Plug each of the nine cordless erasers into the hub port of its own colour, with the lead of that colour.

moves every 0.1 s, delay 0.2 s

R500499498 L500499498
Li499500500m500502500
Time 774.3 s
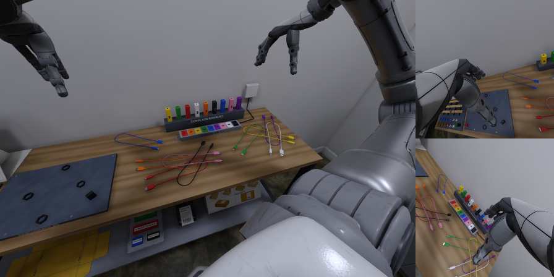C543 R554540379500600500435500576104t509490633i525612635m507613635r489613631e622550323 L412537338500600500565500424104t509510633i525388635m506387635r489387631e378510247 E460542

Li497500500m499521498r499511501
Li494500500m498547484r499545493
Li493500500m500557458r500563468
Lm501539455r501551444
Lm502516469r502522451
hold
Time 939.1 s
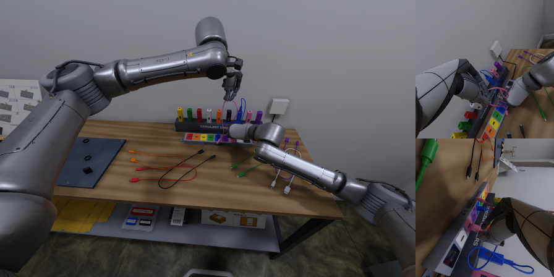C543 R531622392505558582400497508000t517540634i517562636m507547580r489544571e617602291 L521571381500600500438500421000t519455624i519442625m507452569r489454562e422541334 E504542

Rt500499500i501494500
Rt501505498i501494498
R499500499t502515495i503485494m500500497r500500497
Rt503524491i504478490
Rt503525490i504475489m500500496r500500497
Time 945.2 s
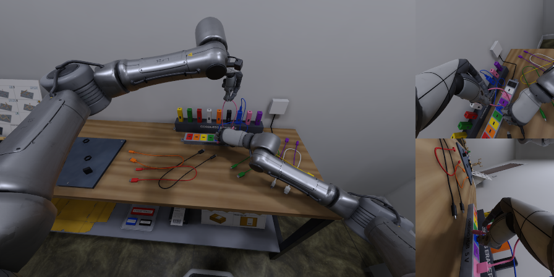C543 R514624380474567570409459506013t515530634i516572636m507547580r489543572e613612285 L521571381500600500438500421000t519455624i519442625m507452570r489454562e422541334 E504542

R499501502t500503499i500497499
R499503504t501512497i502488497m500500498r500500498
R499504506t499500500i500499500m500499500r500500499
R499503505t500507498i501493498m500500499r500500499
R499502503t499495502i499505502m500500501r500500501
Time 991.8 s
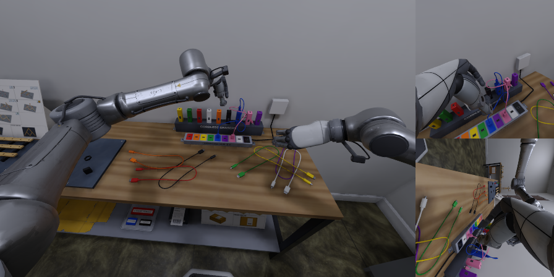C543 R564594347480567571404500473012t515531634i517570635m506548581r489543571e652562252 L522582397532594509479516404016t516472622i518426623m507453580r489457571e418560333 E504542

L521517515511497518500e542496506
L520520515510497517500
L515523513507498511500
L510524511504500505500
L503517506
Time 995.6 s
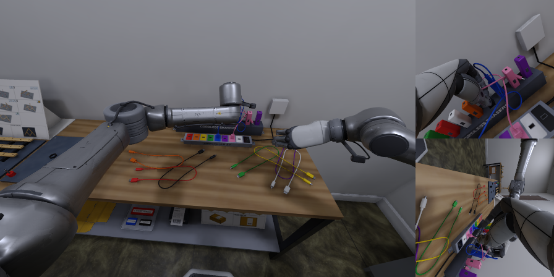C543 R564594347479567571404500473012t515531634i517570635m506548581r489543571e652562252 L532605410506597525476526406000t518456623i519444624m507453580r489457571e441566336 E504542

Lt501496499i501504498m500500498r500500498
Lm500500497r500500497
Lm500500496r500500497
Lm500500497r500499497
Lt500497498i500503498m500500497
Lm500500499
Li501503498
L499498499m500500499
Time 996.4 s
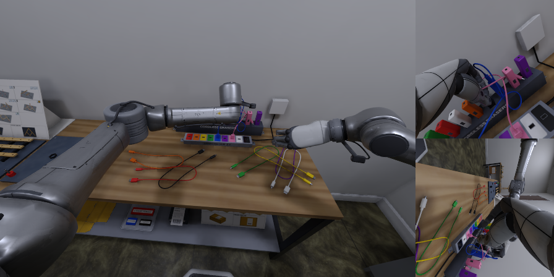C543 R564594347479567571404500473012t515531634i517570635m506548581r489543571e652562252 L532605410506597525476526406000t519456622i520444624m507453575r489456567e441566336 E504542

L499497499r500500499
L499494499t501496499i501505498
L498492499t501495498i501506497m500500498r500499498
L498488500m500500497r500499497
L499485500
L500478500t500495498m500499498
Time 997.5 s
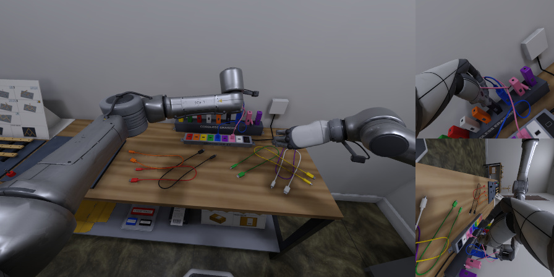C543 R564594347479567571404500473012t515531634i517570635m506548581r489543571e652562252 L533588411506597525476526406000t519456622i521445624m507452570r489455562e442556337 E504542

L506464500i500506497
L508464500
L511465499
L514467497e519478497
L515471496
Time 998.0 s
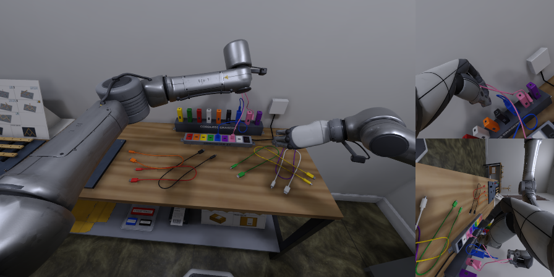C543 R564594347480567571404500473012t515531634i517570635m506548581r489543571e652562252 L537570412506597525476526406000t519456622i520445624m507452569r489455562e447546336 E504542

L514477495
L513483494
L511488495
L508491495
L506494496
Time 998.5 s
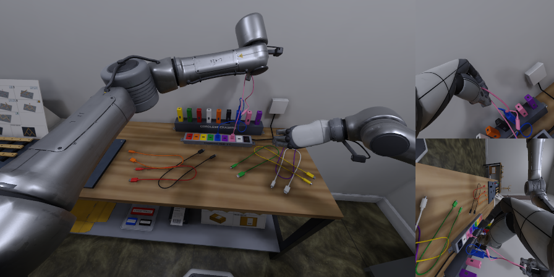C543 R563593347480567571404500473012t515531634i517570635m506548581r489543571e652562252 L544560410506597525476526406000t519456622i520445624m507452569r489455562e455538335 E504542

L503495497
L501497498
hold
hold
hold
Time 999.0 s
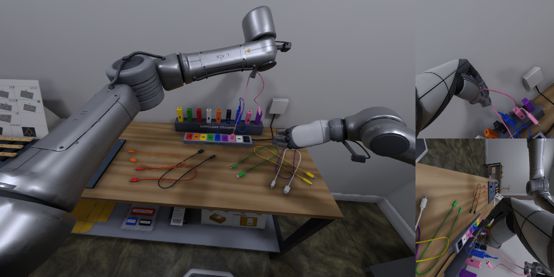C543 R563593347480567571404500473012t515531634i517570635m506548581r489543571e652562252 L546558409506597525476526406000t519456622i520445624m507452569r489455562e458537335 E504542

hold
hold
hold
hold
hold
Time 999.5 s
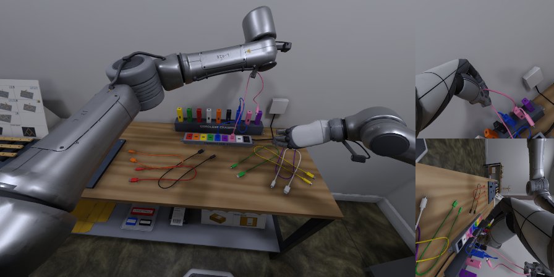C543 R563593347479567571404500473012t515531634i517570635m506548581r489543571e652562252 L546558409506597525476526406000t519456622i520445624m507452569r489455562e458537335 E504542

hold
hold
hold
hold
hold
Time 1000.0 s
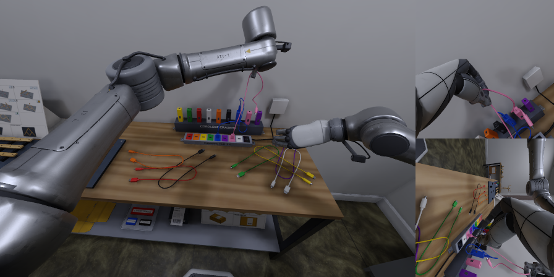C543 R563593347479567571404500473012t515531634i517570635m506548581r489543571e652562252 L546558409506597525476526406000t519456622i520445624m507452569r489455562e458537335 E504542

hold
hold
L498498495499502500500
L496498490499504500500
L494499485499506500500
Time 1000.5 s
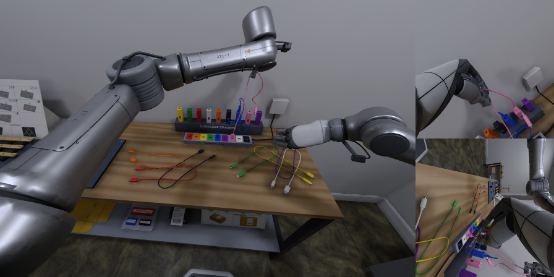C543 R563593347479567571404500473012t515531634i517570635m506548581r489543571e652562252 L546558409506597525476526406000t519456622i520445624m507452569r489455562e457537335 E504542

L493499482499507500500
L492500478498509500500
L491501475497511501500
L489503472497513501500e474502502
L487504468497515501500
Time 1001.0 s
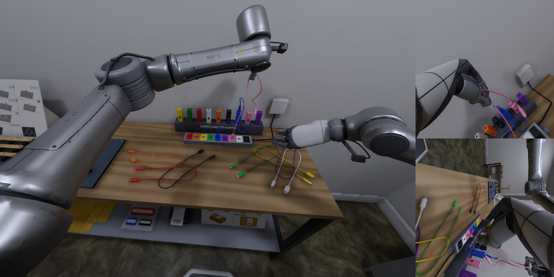C543 R563593347479567571404500473012t515531634i517570635m506548581r489543571e652562252 L544558400509597522465524410000t519456622i520445624m507452569r489455562e447538336 E504542

L485507465496518502500
R499499499 L484509463496520502500
L484510463496520502500
L483512463496520503500
L484512464496520503500
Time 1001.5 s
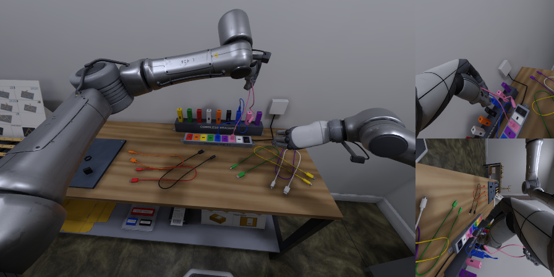C543 R564594347479567571404500473012t515531634i517570635m506548581r489543571e652562252 L537563382511598514436518425000t519456622i520445624m507452569r489455562e431542336 E504542

L484514465496520503500
L485516466497520503500e478507496
L485518467497521503500e480506495
L486519468497521504500
L487521468497520504500
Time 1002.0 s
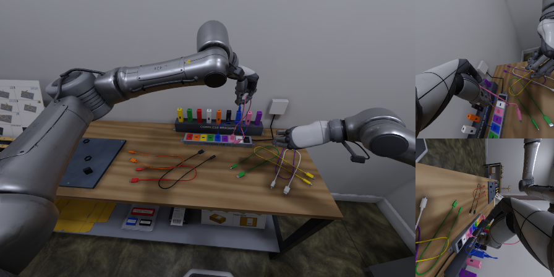C543 R564594347479567571404500473012t515531634i517570635m506548581r489543571e652563252 L530570366510599507416512448000t519456622i520445624m507452569r489455562e418546334 E504542

L488521470498520504500
L490525470498520504500
L492525473498519504500
L494525477498517503500
L496525481499514503500
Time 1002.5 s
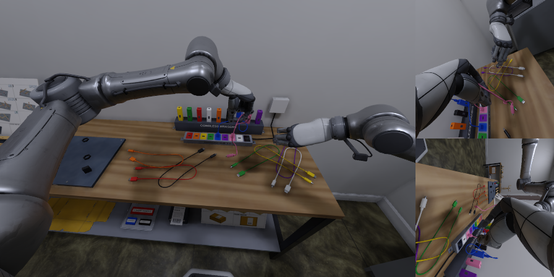C543 R564592347479567571404500473012t515531634i517570635m506548581r489543571e652561252 L525580351504600501402504480000t519456622i520445624m507452569r489455562e412549332 E504542

L498526483499511502500
L501526486
L503526490500502500500
L504527501
L504530512500500500500
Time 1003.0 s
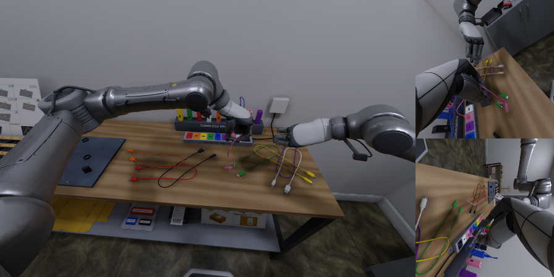C543 R564592347480567571404500473012t515531634i517570635m506548581r489543571e652561252 L524593342501600499400501499000t519456622i520445624m507452569r489455562e413557332 E504542

L506536523e510518500
L508542530
L509543535
L509544537
L510539540
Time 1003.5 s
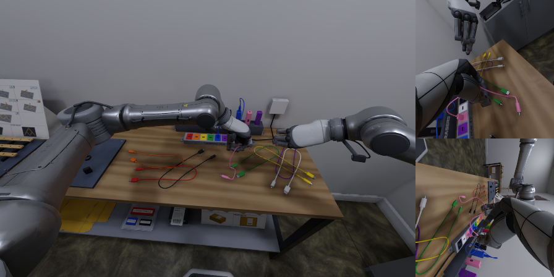C543 R564594347480567571404500473012t515531634i517570635m506548581r489543571e652562252 L528616354500600499400500499000t519456622i520445624m507452569r489455562e418569332 E504542

L511536541
L510529537
L508523530
L506515523
L504509516
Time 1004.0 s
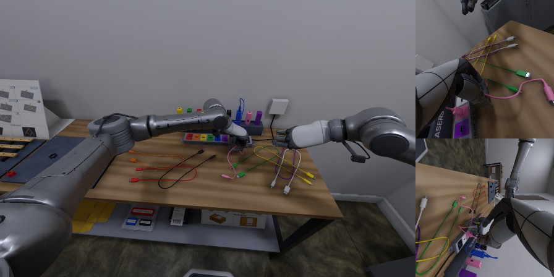C543 R564594347480567571404500473012t515531634i517570635m506548581r489543571e652562252 L533632371500600499400500499000t519456622i520445624m507452569r489455562e431577333 E504542

L502503508
hold
L499499500
hold
hold
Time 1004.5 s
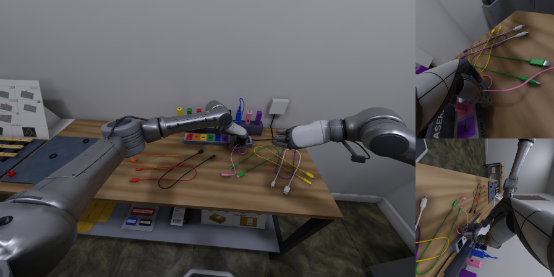C543 R564594347480567571404500473012t515531634i517570635m506548581r489543571e652562252 L535636377500600499400500499000t519456622i520445624m507452569r489455562e435578333 E504542

hold
hold
Li501505497
Lt500499499i500501498m500500502r500500502
Lt499506500i499492499r500501506
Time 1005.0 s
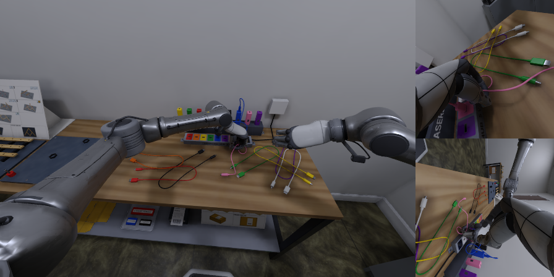C543 R564594347479567571404500473012t515531634i517570635m506548581r489543571e652562252 L535636377501600500400501499000t519456622i520445624m507452569r489455562e435578333 E504542

Lt498511500i498487500m500501505r500502507
Lt498510501r500501506
Li499493501
Lm500500502r500500502
Lt500501500i500499500m499500505
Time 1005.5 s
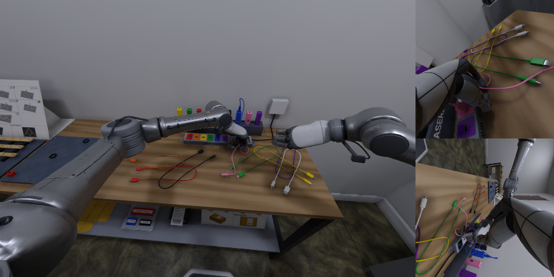C543 R564594347479567571404500473012t515531634i517570635m506548581r489543571e652562252 L535636377501600500400501499009t517467622i518431624m507453575r489456571e435578333 E504542

Lr500500501
hold
L499498499
L499493499m500500501
L499486498
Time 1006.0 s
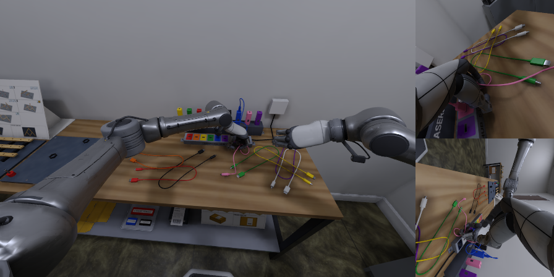C543 R564594347479567571404500473012t515531634i517570635m506548581r489543571e652562252 L535636377501600500400501499010t517468622i518430624m506453579r489456572e435578333 E504542

L499476494
L497469488
L492464480e485480504
L489466475
L491477482
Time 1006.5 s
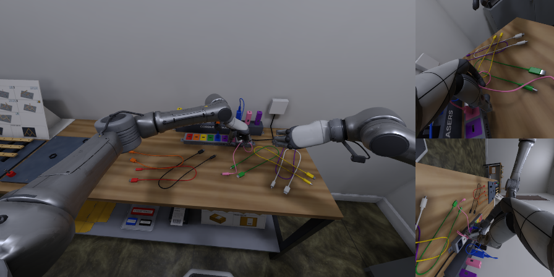C543 R564594347479567571404500473012t515531634i517570635m506548581r489543571e652562252 L533622372501600500400501499010t517468622i518430624m506453580r489456572e430572334 E504542

L495491492
hold
hold
hold
hold
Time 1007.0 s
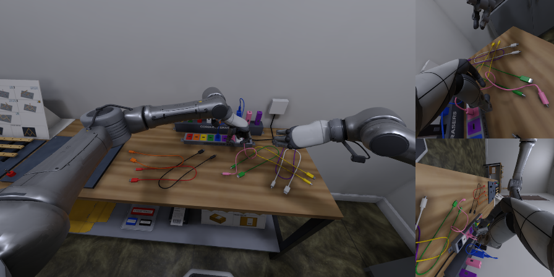C543 R564594347479567571404500473012t515531634i517570635m506548581r489543571e652562252 L531618369501600500400501499010t517468622i518430624m506453580r489456572e426569334 E504542

hold
hold
hold
hold
hold
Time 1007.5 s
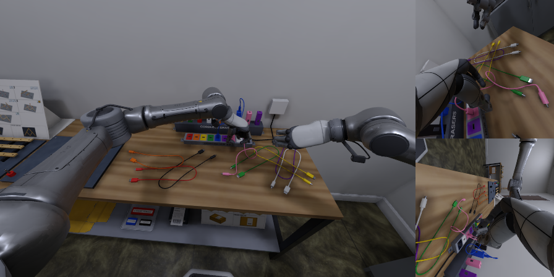C543 R564594347480567571404500473012t515531634i517570635m506548581r489543571e652562252 L531618369501600500400501499010t517468622i518430624m506453580r489456572e426569334 E504542

hold
hold
hold
hold
L494495491500495500500
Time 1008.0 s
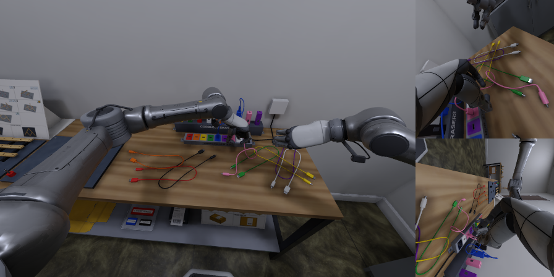C543 R564594347479567571404500473012t515531634i517570635m506548581r489543571e652562252 L532618369501600500400501499010t517468622i518430624m506453580r489456572e426569334 E504542

L488491483500490500500
L483490477500486500500
L482491476500483500500
L483492478500481500500
L485494480500481500500
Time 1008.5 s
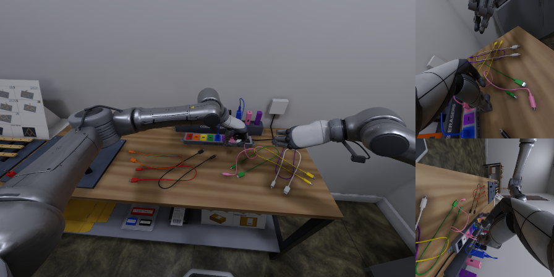C543 R564594347479567571404500473012t515531634i517570635m506548581r489543571e652562252 L526615361500600500402500481010t517468622i518430624m506453580r489456572e417569332 E504542

L486496482500481500500
L487498483500481500500
L488500484499481500500
L490501485499481501500
L491502487500481501500
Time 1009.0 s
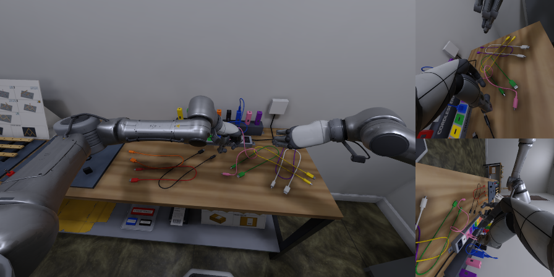C543 R564594347479567571404500473012t515531634i517570635m506548581r489543571e652562252 L519614352501600500414501449010t517468622i518430624m506453580r489456572e409573329 E504542

L492503488500481500500
L492505489500481500500
L492506490500481500500
L493509491500481501500
L495510492500482501500e511511500
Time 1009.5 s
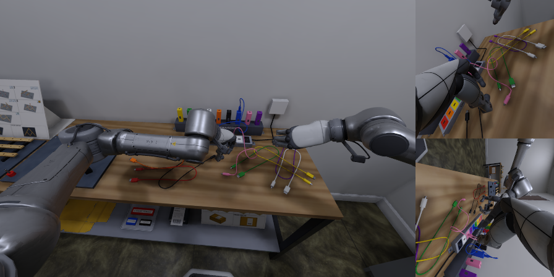C543 R564594347479567571404500473012t515531634i517570635m506548581r489543571e652562252 L515616346501600500439501421010t517468622i518430624m506453580r489456572e410580327 E504542

L495513493500482501500
L496515494500482500500
L497517495500485500500
L498517497500490501500
L498511498
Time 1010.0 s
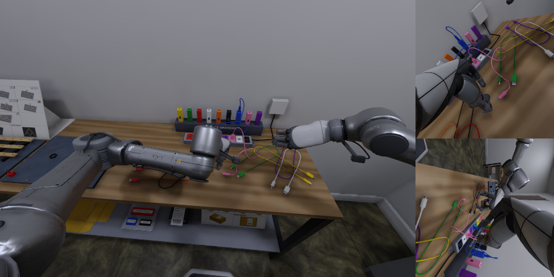C543 R564594347480567571404500473012t515531634i517570635m506548581r489543571e652562252 L513623344501600500463500407010t517468622i518430624m506453580r489456572e416588326 E504542

hold
hold
hold
L505513497500495500500
L509526496501490500500
L508530496501492500500e513519494
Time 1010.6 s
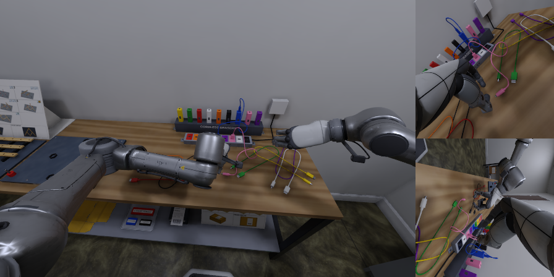C543 R564594347480567571404500473012t515531634i517570635m506548581r489543571e652562252 L513626344500600500467500406010t517468622i518430624m506453580r489456572e418592325 E504542

L502524498e503511495
L499517499
L498511499500500499500
L499505500
hold
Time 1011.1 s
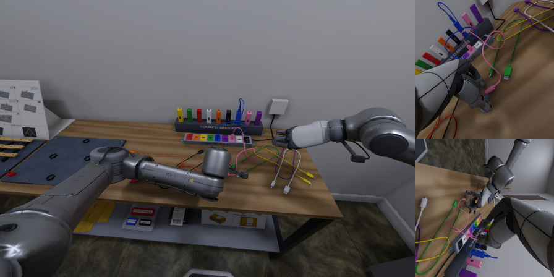C543 R564594347480567571404500473012t515531634i517570635m506548581r489543571e652562252 L516639343500600500476500403010t517468622i518430624m506453580r489456572e421598322 E504542

L499501499
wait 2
Lt501496500i500503501
Lt501495500i500504500
Lt501495500i500505500
Lt501495500i501505500
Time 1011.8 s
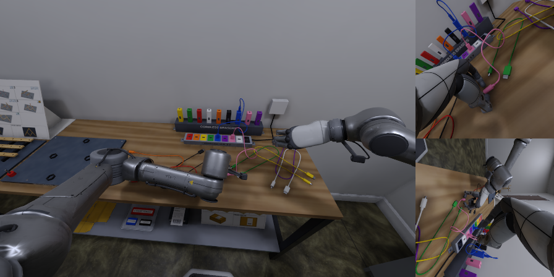C543 R564594347480567571404500473012t515531634i517570635m506548581r489543571e652562252 L516639343500600501476501403007t517466622i518431624m506453580r489456572e421599322 E504542

L499501498t501495500
Lt501495500i500504500
Lt500498499i500502499
Lt501495498i501506498m500500498r500500498
L499502499t501491496i502510496m500500496r500500497
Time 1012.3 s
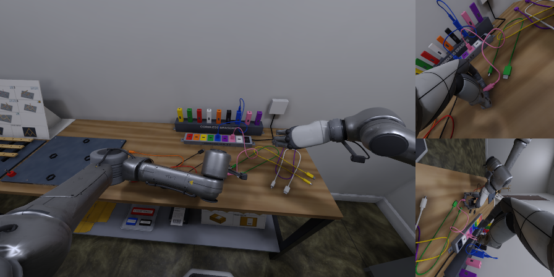C543 R564594347479567571404500473012t515531634i517570635m506548581r489543571e652562252 L516639343501600501476501403000t518460623i519435624m506453580r489456572e421599322 E504542

Lt501490496i502510496r500500497
Lt501490496m500500497r500500497
Lt501490496i501509496m500500497r500500497
Lt501490496m500500497r500500497
Lt501490497m500500497r500500497
